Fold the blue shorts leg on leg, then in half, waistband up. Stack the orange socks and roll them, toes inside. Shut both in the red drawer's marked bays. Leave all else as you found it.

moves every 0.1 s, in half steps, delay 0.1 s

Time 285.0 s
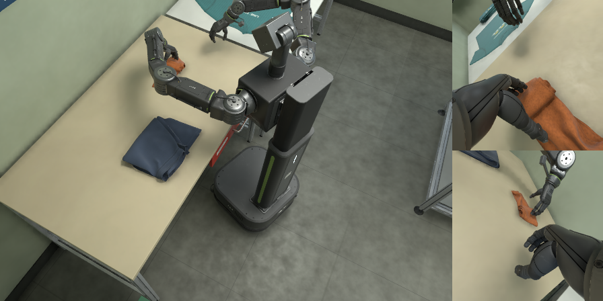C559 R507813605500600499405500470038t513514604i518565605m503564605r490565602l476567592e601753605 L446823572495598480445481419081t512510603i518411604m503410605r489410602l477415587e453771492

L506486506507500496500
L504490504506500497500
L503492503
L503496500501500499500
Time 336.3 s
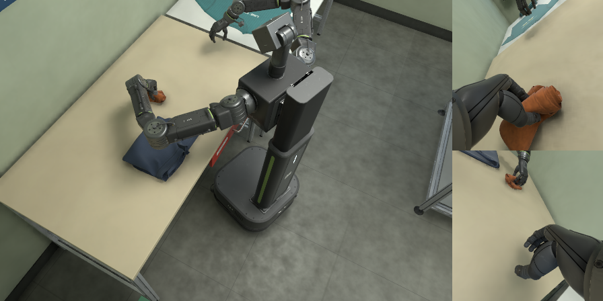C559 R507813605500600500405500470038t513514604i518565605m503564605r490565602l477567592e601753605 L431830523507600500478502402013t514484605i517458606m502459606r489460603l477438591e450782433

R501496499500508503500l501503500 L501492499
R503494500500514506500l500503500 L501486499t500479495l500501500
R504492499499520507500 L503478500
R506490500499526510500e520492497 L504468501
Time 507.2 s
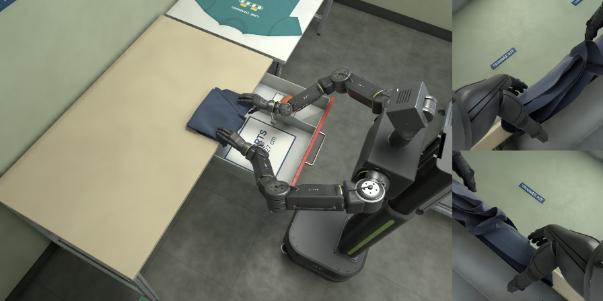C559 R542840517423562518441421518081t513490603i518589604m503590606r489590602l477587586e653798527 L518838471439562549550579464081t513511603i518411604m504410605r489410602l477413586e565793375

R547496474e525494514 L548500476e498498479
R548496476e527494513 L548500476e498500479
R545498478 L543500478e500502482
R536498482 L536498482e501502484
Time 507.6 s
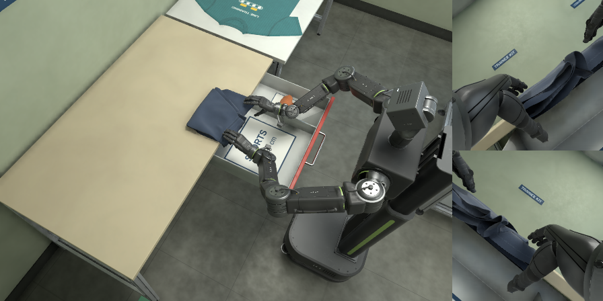C559 R550839513423562518441421518081t513490603i518589604m503590606r489590602l477587586e658797529 L526838467439562549550579464081t513511603i518411604m504410605r489410602l477413586e565792371

R522498487 L522498487e500502491
hold
hold
L502500499
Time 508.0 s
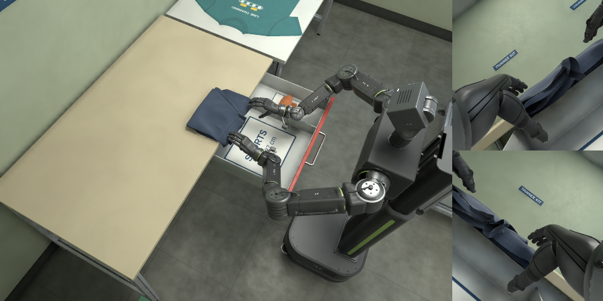C559 R554839511423562519441421518081t513490603i518589604m503590606r489590602l477587586e661797531 L531838464439562549550579464081t513511603i518411604m504410605r489410602l477413586e565792368

hold
R502498499
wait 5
Lt502490501i501490495m500488497r499487495l497495497
Lt503484502i501491496m500486496r498486494l497496498
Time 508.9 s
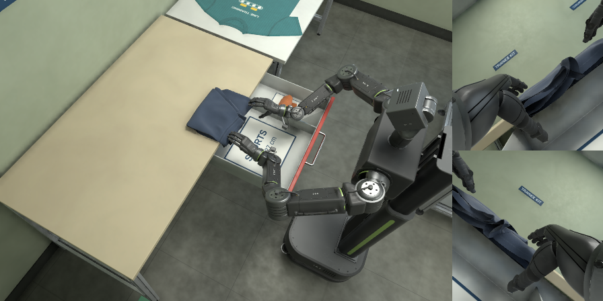C559 R554839511423562518441421518081t513490603i518589604m503590606r489590602l477587586e661797531 L531838464439562549550579464081t513510603i518410604m504410605r489410602l477413586e565793368

Lt504473502i501491495m500486495r498487494l497496497
Lt503473500i501490494m500490496r499490494l498496497
Li501491494m500493497l498494496
Lt501490499i501492495m500495499l498494495
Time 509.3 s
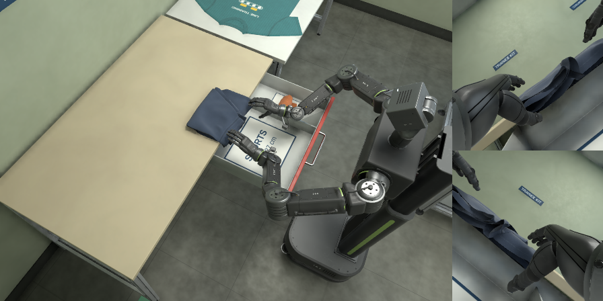C559 R554839511423562518441421518081t513490603i518589604m503590606r489590602l477587586e661797531 L531838464439562549550579464074t517482606i519397597m504393600r488393594l473407582e565793368

Lm500496499
Lm500496499
Ll499497497
Lt500499500
hold
Lt500499499
hold
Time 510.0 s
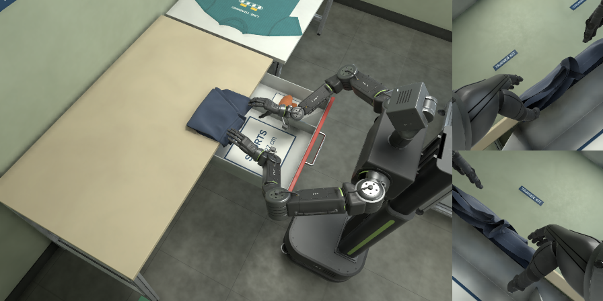C559 R554839511423562518441421518081t513490603i518589604m503590606r489590602l477587586e661797531 L531838464439562549550579464073t517475604i520391593m504386598r488391593l472404580e565793368

hold
Lt500499500
Lt500499500
hold
Rt503515502i501511495m500512497r499512495l498505497
Rt504525502i502510495m500514495r498514494l497504498
Rt504530502i502510495m500514495r498513494l497504497
Rt503523500i501510494m500510496r499510494l497504497 Lt500501500
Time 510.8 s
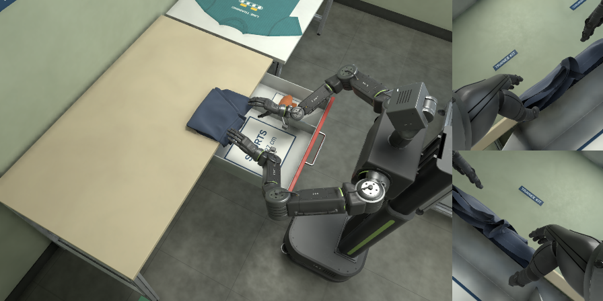C559 R554839511423562518441421518081t515502605i519597601m503599603r489599599l475590584e661797531 L531838464439562549550579464072t517474604i520391593m504386598r488391593l472403579e565793368

Ri501510494l498506495
Rm500505498l498506495
Rm500504499
Rm500504499
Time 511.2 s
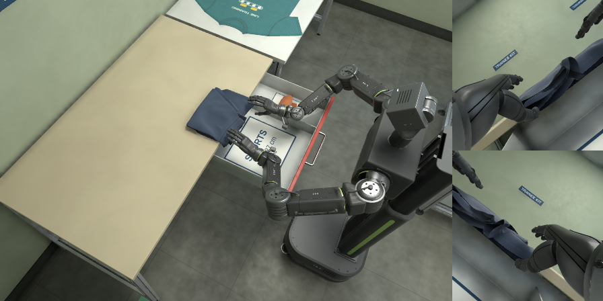C559 R554839511423562518441421518072t518524605i520608594m503609599r488609593l472596580e661797531 L531838464439562549550579464073t517474604i520391593m504386598r488391593l472403579e565793368

Ll500499499
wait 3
R502500499 L502500499
R502502499t499499500 L501504497
R501506502 L499510498
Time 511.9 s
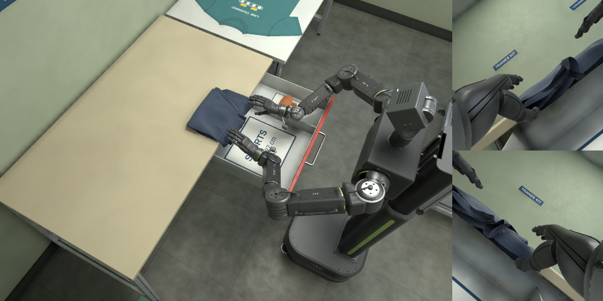C559 R554839511423562518441421518074t518525605i520608594m503613598r488609593l472598578e661797531 L531838464439562549550579464073t517474604i520391593m504386598r488391593l472403579e565793368

R501510502 L497514499
R499514503 L496518500
R496516502 L494520501
R493518504 L490520503
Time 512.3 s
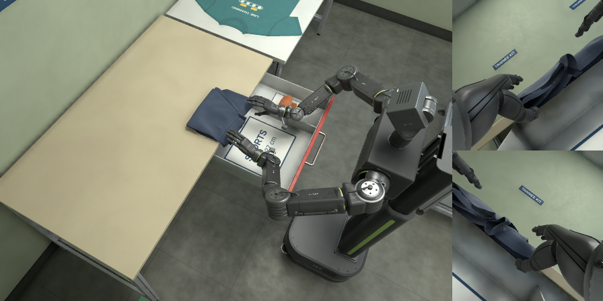C559 R554841511423562518441421518074t517524605i520608594m503613598r488609593l472598578e661798530 L530841464439562549550579464073t517474604i520391593m504386598r488391593l472403579e565794369

R487518506 L487518505
R484514508 L483516506
R480510510 L481512507
R480508510 L480506510e502502521
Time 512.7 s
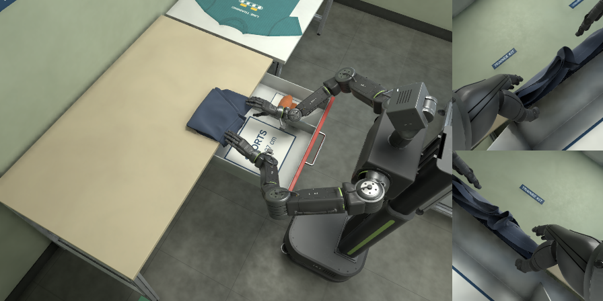C559 R552844512423562518441421518075t517524605i520608594m503613598r488609593l472598578e659800529 L528844465439562549550579464073t517474604i520391593m504386598r488391593l472403579e566796371

R479504511 L479502511e501498520
R479502511 L479500511e501498520
R479500511 L477500512e502500517
R479498511 L476500510e502500517
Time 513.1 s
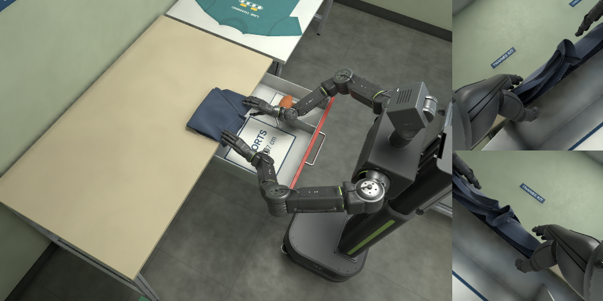C559 R548846514423562518441421518075t517524605i520609594m503613598r488609593l472598578e656801527 L524846467439562549550579464073t517474604i520391593m504386598r488390593l472403579e566796373

R476498510 L478498509
R476498510 L479498511
R479496511 L479496511
R480496510 L480498510
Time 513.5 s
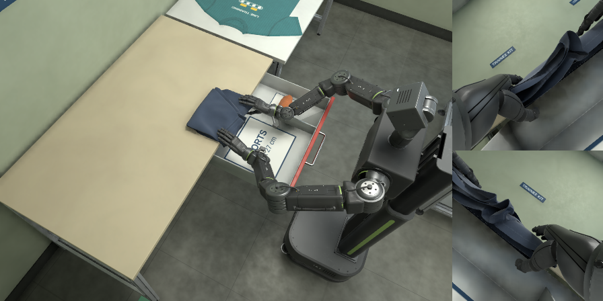C559 R544846517423562518441421518075t517524605i520608594m503613598r488609593l472598578e654801525 L519846469439562550550579464073t517474604i520391593m504386598r488390593l472403579e566796376

R484496508 L484496508
R489496505 L489498505
R493496504 L493496504
hold
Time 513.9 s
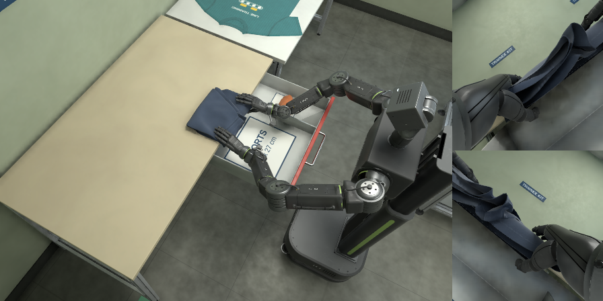C559 R540845518423562518441421518075t517524605i520609594m503613598r488609593l472598578e651801524 L516846471439562549550579464073t517474604i520391593m504386598r488390593l472403579e567797378

hold
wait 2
L501498497
R504494498e494492501 L503494496
R506490495 L504490496
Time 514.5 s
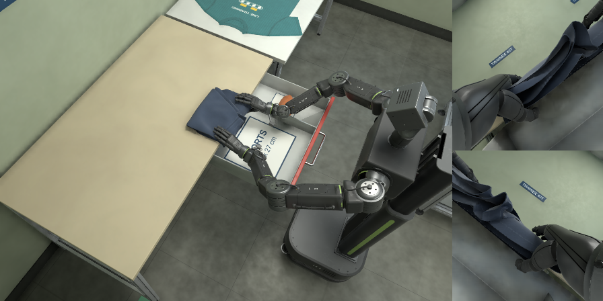C559 R540845519423562518441421518075t517524605i520608594m503613598r488609593l472598578e651801524 L516846471439562549550579464073t517475604i520391593m504386598r488390593l472403579e567797379

R508486494 L506486495
R510484493 L509484496
R511480495 L511482495
R513480494 L513480494
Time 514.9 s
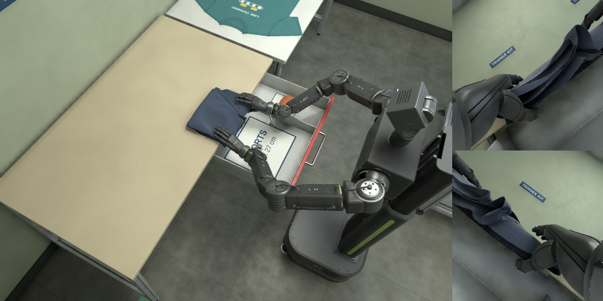C559 R541844518423562518441421518075t517524605i520608594m503613598r488609593l472598578e651799525 L516844471439562549550579464073t517475604i520391593m504386598r488390593l472403579e566796377

R511482495 L510482493
hold
hold
hold
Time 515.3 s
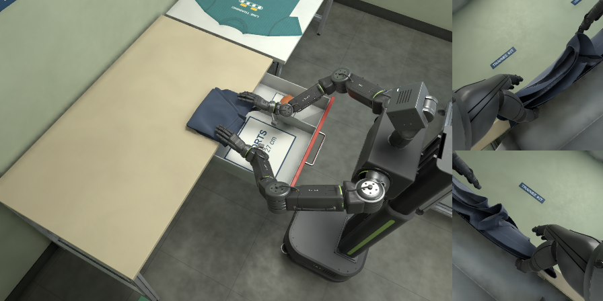C559 R542841517423562518441421518075t517524605i520609594m503613598r488609593l472598578e653798527 L518841470439562549550579464073t518475604i520391593m504386598r488390593l472403579e566794375

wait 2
R504496498 L504496498
R505492497 L505492497
R505488497 L507488496
R507484496 L507484496
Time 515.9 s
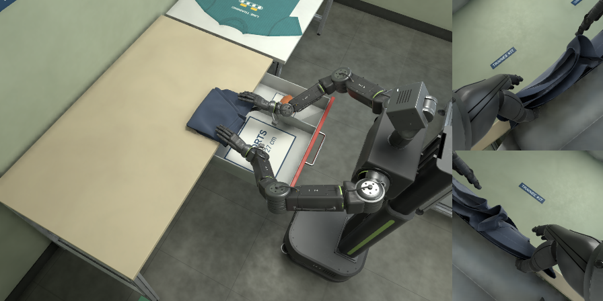C559 R543840517423562518441421518075t517524605i520609594m503613598r488609593l472598578e653798527 L518840470439562549550579464073t518475604i520391593m504386598r488390593l472403579e566794375

R507480496 L507482496
R505478497 L505480497
R504478498 L505478497
R501478497 L504478498
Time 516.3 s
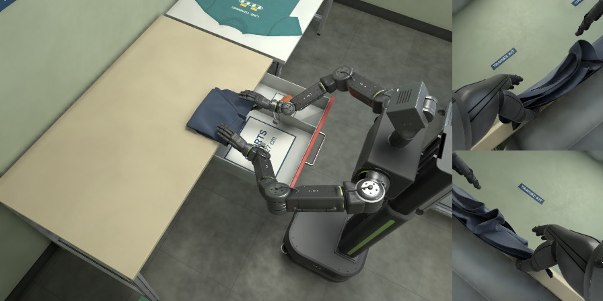C559 R544837517423562518441421518075t517524605i520609594m503613598r488609593l472598578e655796528 L519838470439562549550579464073t518475604i520391593m504386598r488390593l472403579e565793374

R500478500 L499478498
R498480501 L497480499
R498484501 L496484502
R497488499 L496488502
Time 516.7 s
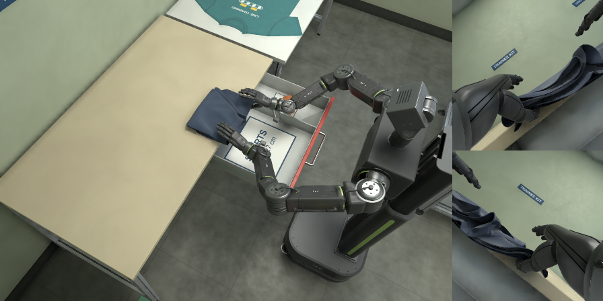C559 R543834517423562518441421518075t517524605i520609594m503613598r488609593l472598578e655795529 L519834470439562549550579464073t518475604i520391593m504386598r488390593l472403579e565791372

R497492499
hold
hold
hold
hold
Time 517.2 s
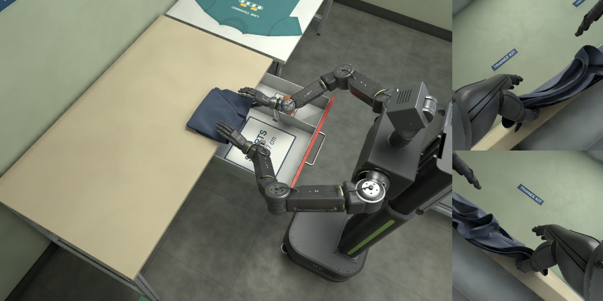C559 R543833517423562518441421518075t517524605i520609594m503613598r488609593l472598578e655794529 L518833470439562549550579464073t518475604i520391593m504386598r488390593l472403579e564790373

hold
Lt498517501i499505504m500507503r500506504l501503502
Lt499505501i498507505m500514507r502513507l504507505
Lt501485498i499513507m499514506r501513507l502508506
Lt502475496i500513506m499514505r500514506l500511507
Lt502480496i502514506m498515504r497514505l499510505
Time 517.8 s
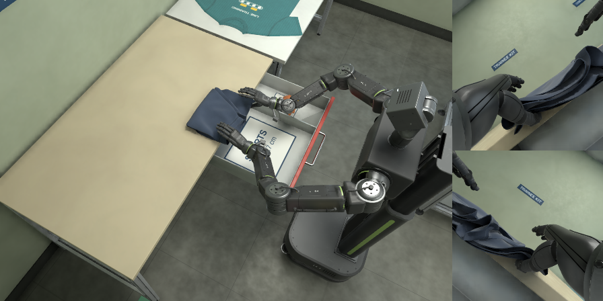C559 R543833517423562518441421518075t517524605i520608594m503613598r488609593l472598578e655794529 L518833470439562549550579464068t517479605i519399599m504398604r489401599l475411585e564790373

Li503514504m499515503r497515504l500509504
Li502514504m499515502r498515503l501506502
Li500514503m500515501r500515502l502506502
Li499514501m500515500r501514501l502506501
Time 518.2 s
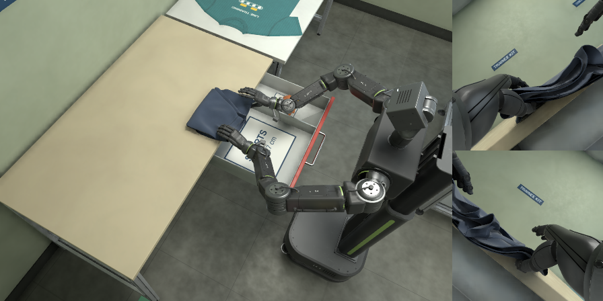C559 R543833517423562518441421518075t517524605i520609594m503613598r488609593l472598578e655794529 L518833470439562549550579464031t519460601i521417605m502416608r486419604l475422590e564790373

Lt500500501i498514501m501515499r502514500
Lt500501501i498514500m501514498r502514499l501503500
Li499514499m501514497r502514498l501502500
Li499514498m501514496r502513497
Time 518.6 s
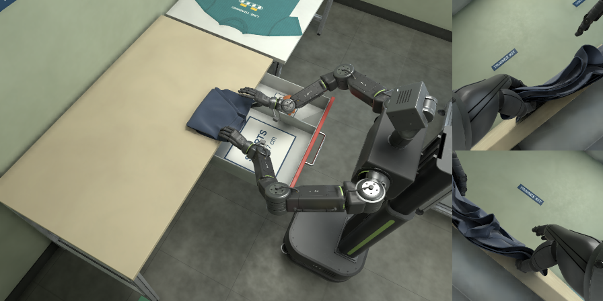C559 R543833517423562518441421518075t517524605i520609594m503613598r488609593l472598578e655794529 L518833470439562549550579464014t519461602i520434607m503435607r488437605l476428592e564790373

Li499514497m501513495r501511498
Li499513496m501512495
Li499513496m500511496
Li499513495m500510496
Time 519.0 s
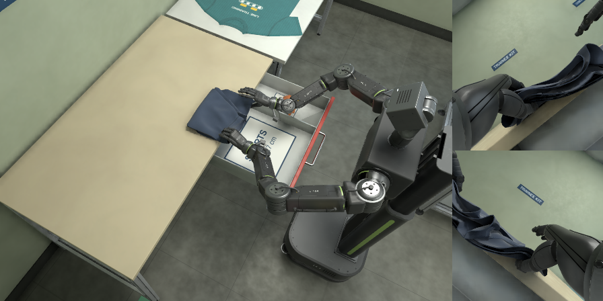C559 R543833517423562518441421518075t517524605i520609594m503613598r488609593l472598578e655794529 L518833470439562549550579464005t519466604i519447605m504449603r489450603l477430592e564790373

Rt499485500i499493505m500491504r501492505l502496504 Lm500510496
Rt500493500i498490506m500486507r501487507l503497503 Li498512496m501510496
Rt501512498i498487507m500486506r501487507l501495505 Li498511496
Rt502523497i500487506m499485505r499486506l500489507 Li499511495m501507496
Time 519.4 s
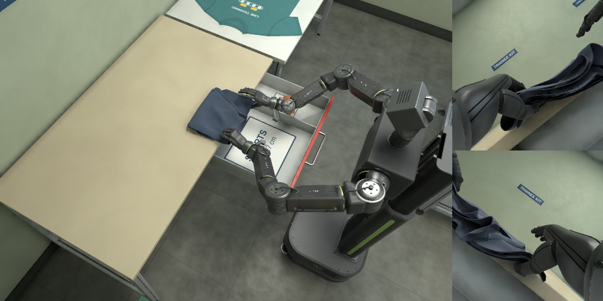C559 R543833517423562518441421518077t516515605i519603598m503606602r488602597l473595581e655794529 L518833470439562549550579464004t519470605i518452604m503456601r489452603l477430592e564790373

Rt502521497i502486505m498485504r497486504l500489507 Li500511495
Rt501513497i503486504m499485503r497485504l501489506
Ri501486503m500485502r499485503l502489505
Rt500503499i500486502m501485501r501486501
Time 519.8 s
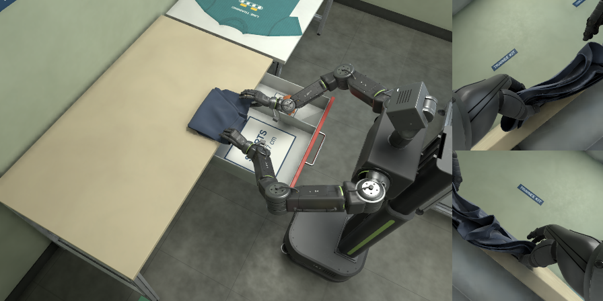C559 R543833517423562518441421518040t518536603i520588604m502589607r486587603l474585587e655794529 L518833470439562549550579464003t519471605i519454603m504457601r489452603l477430592e564790373

Rt500501500i499486501m501485500r502486500l501494502
Rt500499501i499486500m501485499r502486499l501498500
Ri499486499m500486498r501487499
Ri499486498m500486497r501488499l501498500
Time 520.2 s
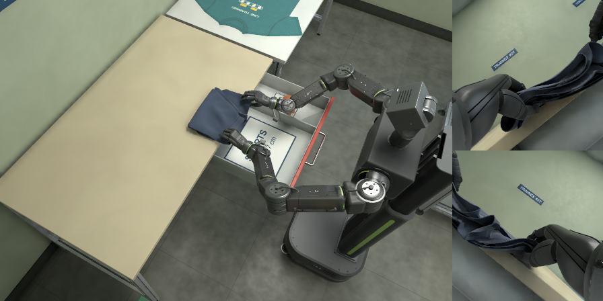C559 R543833517423562518441421518015t519540602i520568606m503568608r488567605l475574592e655794529 L518833470439562549550579464004t520472605i519454603m504457601r489452603l477430592e564790373

Ri499487497m501486496r501489498l501496500
Ri499488497m501487495r501489498l501496500
Ri499490498m501487494
Ri499490497m501488494
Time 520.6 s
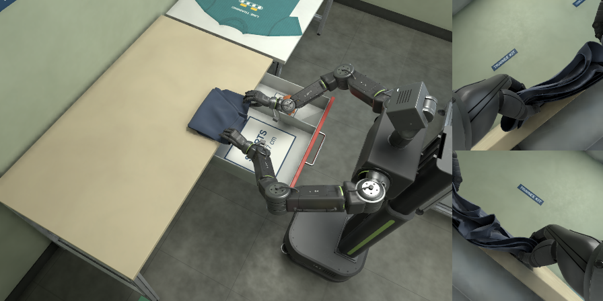C559 R543833517423562518441421518002t519538603i519553604m503552604r489552603l477571591e655794529 L518833470439562549550579464004t520472605i519454603m504457601r489452603l477430592e564790373

Rt500503499i499490497m501489495
Ri499489496
hold
Ri499490496
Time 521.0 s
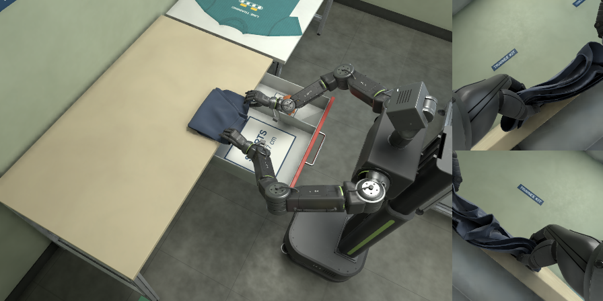C559 R543833517423562518441421518000t519532605i518547603m505542600r489548602l477570591e655794529 L518833470439562549550579464004t520472605i519454603m504457601r489452603l477430592e564790373

Rt494501499i499497499m499503502r500499500l500497500 Lt495495498i498503499m499499501r500502500l500502500
Rt493501500i499507503m499504505r500495500l500493500 Lt494490497i498498501m499494504l500507500
Lt495483494i499501500m499496503l500512500
Rt497501500m499500503r500495500l500494500 Lt498479492i499505498m500500501l500516500
R502498499m499496500r500495500l500494500 Ll500516500
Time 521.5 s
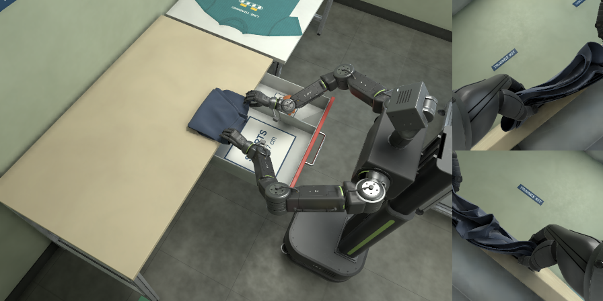C559 R543833517423562518441421518004t514531605i518549605m504545604r489545602l477565591e655794529 L519833470439562549550579464006t516470605i517451604m504453604r489453603l477434592e564790373

Rm500495500r500495500l500494500 Lt499483493r500501499
Rm500494499l500495500
Rt500503499i500498500m500496500r501499500l500495500
Rt500511496i500494498m500498498r501502500l500491500
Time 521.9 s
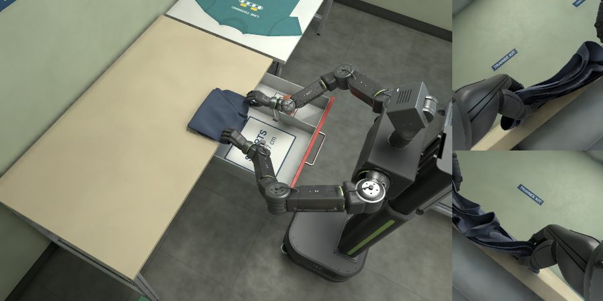C559 R543833517423562518441421518006t513529605i517553606m503543606r489539602l477558591e655794529 L519833470439562549550579464004t516468604i517450605m503452605r489454602l477452592e564790373

Rt501519493i500491497m501496497l500486500
Rt502522491i500490496m501495496r500501500
hold
hold
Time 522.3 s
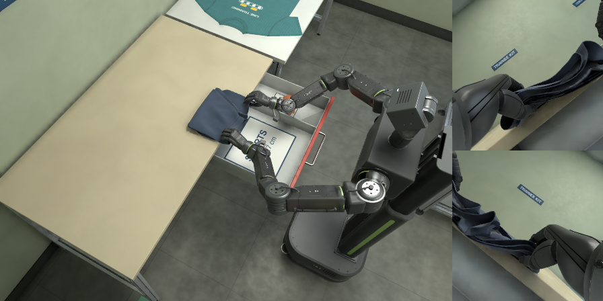C559 R543833517423562518441421518001t513533604i518549605m503544606r490541603l476547592e655794529 L519833470439562549550579464004t516467604i517450605m503452605r489454602l477453592e564790373

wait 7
R504498498 L503498496
R507498496499500498500 L506498495
R513498494 L512498492499500498500
R520498490498500496500 L519498488498500496500e497490495
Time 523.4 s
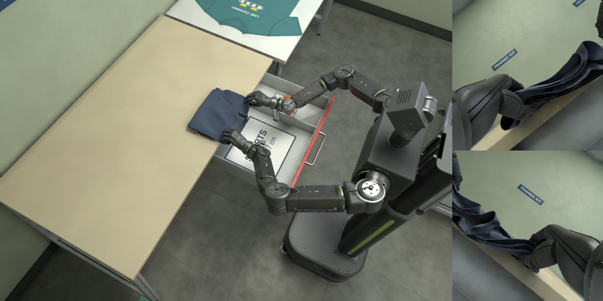C559 R543833517424562518441421518001t513533604i518549605m503545606r490541603l476542591e655794529 L519833470439562549550579464004t516467604i517450605m503451605r489454602l477453592e564790372

R526498485498500496500m501492497 L527498487497500495500
R532498484499500494500e512486510 L532498484497500495500
R538500481498500492500 L537498479495500494500
R541500479498500492500 L539498476495500494500
